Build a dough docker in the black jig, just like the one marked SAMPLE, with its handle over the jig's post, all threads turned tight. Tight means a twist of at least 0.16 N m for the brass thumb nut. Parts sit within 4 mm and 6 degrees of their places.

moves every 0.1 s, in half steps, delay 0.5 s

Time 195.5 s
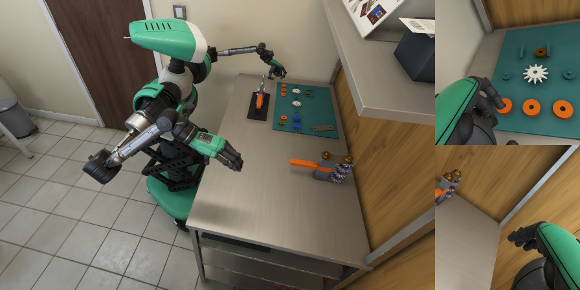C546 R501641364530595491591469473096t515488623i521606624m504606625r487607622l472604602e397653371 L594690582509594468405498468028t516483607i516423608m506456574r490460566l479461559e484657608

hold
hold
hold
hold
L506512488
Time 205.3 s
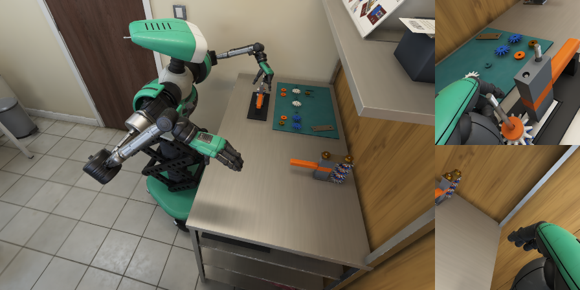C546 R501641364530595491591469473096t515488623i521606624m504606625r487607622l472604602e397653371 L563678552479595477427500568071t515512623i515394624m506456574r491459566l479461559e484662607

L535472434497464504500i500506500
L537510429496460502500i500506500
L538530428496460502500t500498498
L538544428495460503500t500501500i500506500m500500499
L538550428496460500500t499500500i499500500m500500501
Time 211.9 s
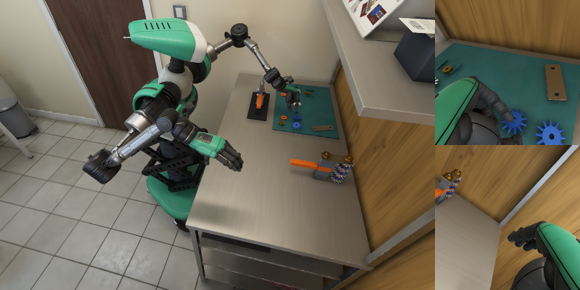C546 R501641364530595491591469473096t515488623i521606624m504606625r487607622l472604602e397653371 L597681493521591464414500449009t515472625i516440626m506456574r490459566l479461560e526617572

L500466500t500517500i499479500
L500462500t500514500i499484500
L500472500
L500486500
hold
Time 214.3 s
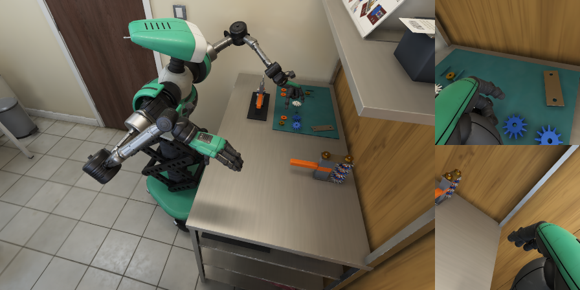C546 R501641364530595491591469473096t515488623i521606624m504606625r487607622l472604602e397653371 L597676492519591464413500451060t515505624i515403625m506456574r490459566l479461560e525614571

L507530479504514500500t500498498i500501500
L504514489t500494497i500504500m500500498r500500498l500499498
Lt500498498i500501499m500501500r500501500l500500499
Lt500498500i500504498m500500499r500500499l500500499
Lt500497501i500504499m500500497r500500497l500500497
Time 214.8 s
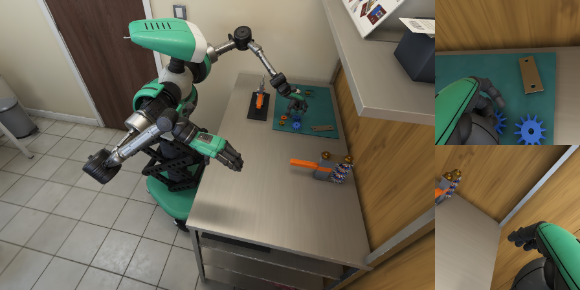C546 R501641364530595491591469473096t515488623i521606624m504606625r487607622l472604602e397653371 L600689483510595469405500469038t515490615i516418613m506456574r490459566l479461560e531618562

Lt500497500i500503499m500500497r500500498l501500498
Lt501500502i500498503r500500498l501500498
Lt501509508i499488511m500501500
Lt500520511i499477513m500500502r500500501l500500501
Lt498523507i500479507m500500503r500500502
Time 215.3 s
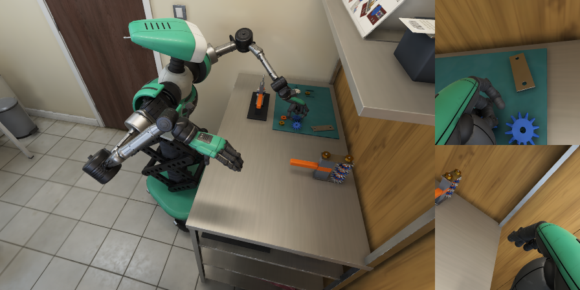C546 R501641364530595491591469473096t515488623i521606624m504606625r487607622l472604602e397653371 L601691481509595470404500473031t515486613i515423612m506456573r490460565l479461558e531619560

L500500500t498517502i501489501l500500503
Lt501510499i501494499r500500502l500500502
Lt501504499
Li500497499
hold
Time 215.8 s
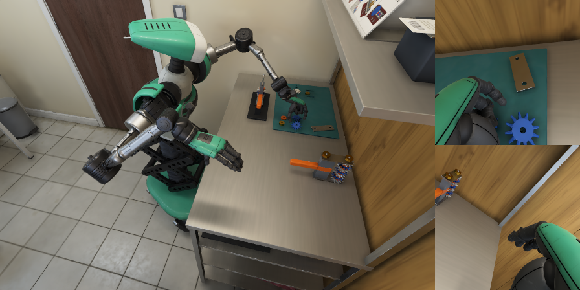C546 R501641364530595491591469473096t515488623i521606624m504606625r487607622l472604602e397653371 L601691481509595470404500473058t515502624i514401625m506457573r490460564l479461557e531619560

L500498500500502500500t499493501i500503501
L500498500503506501500t500487501i500507501
L503496501506514499500t500484501i500511501
L504494500509522500500t500494500i500509500
L506492499511528499500t500495500
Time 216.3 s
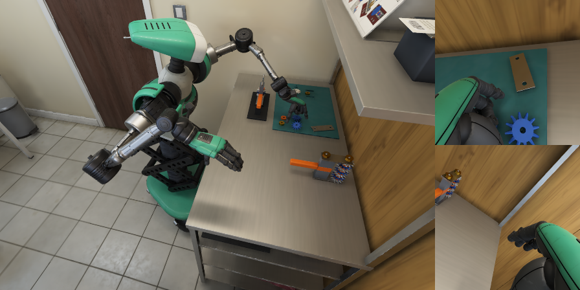C546 R501641364530595491591469473096t515488623i521606624m504606625r487607622l472604602e397653371 L601691481509595470404500472070t516512623i515397624m506457574r490460566l479461559e531619560

L505492497511534499500t500495500i500496499
L505492497513536498500t500490500i500502500m500500498r500500498l500500499
L505492497512534497500t500499500i500500499m500500501r499500500l500500501
L505490497512534497500t500497500i500505500m499500500l501500500
L504492498512536497500t500504500i500502500m500500501r500500501l500500501
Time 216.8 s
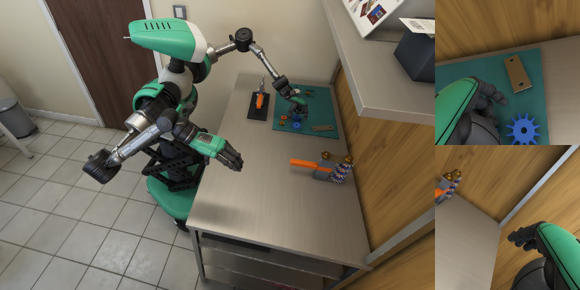C546 R501641364530595491591469473096t515488623i521606624m504606625r487607622l472604602e397653371 L601690481504597475401501487049t515497624i515410626m506457574r490460566l479461559e531618561

L504492500513536494500
L504492500512534492500
L504492498510534493500
L504492498510536493500
L504492498510536493500
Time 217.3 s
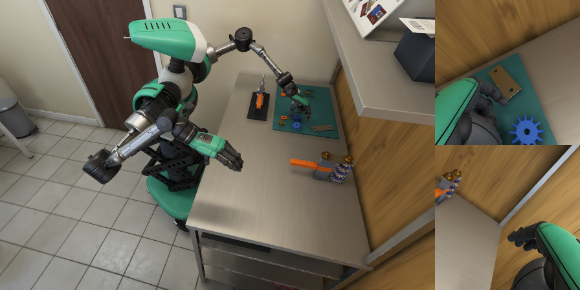C546 R501641364530595491591469473096t515488623i521606624m504606625r487607622l472604602e397653371 L603688481500599486402503519042t515491624i515411626m506457574r490460566l479461559e531618561

L502492499509534491500
L502494499509532491500
L502496499507526492500
L502496499504518494500
hold
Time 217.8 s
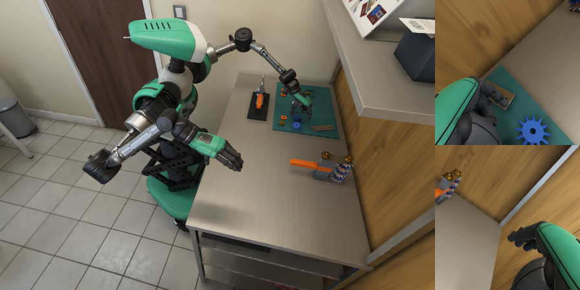C546 R501641364530595491591469473096t515488623i521606624m504606625r487607622l472604602e397653371 L604686481503600495413505549045t516494624i515412626m506457574r490460566l478461560e531619562

hold
L498502501
L493518495502498499500e503506496
L488536488505498497500e505508491
L487544486505498497500
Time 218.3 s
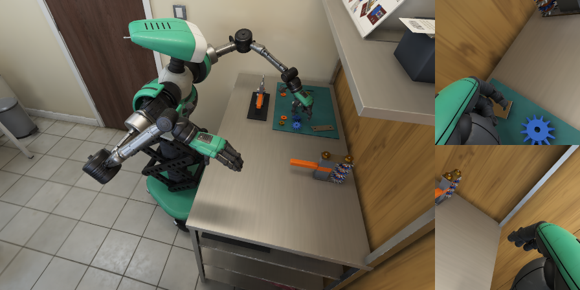C546 R501641364530595491591469473096t515488623i521606624m504606625r487607622l472604602e397653371 L604685481508600500425506566045t516494624i515412626m506457574r490460566l478461560e531621563

L490542489504498498500
L495538494502498499500
L496532497
L500518500
hold
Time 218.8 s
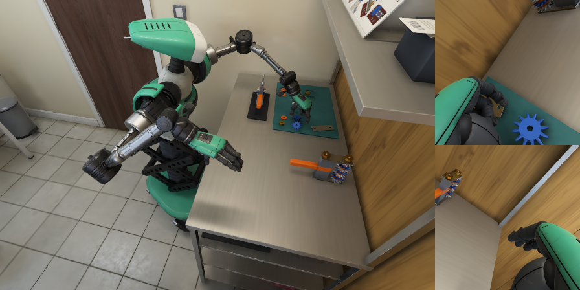C546 R501641364530595491591469473096t515488623i521606624m504606625r487607622l472604602e397653371 L603691479509600502424506565045t516494624i515412626m506457574r490460566l478461560e532622561

hold
Lt500497500i500502500
Lt500495500i500504500
Li500504500
Lt500496500i500504500
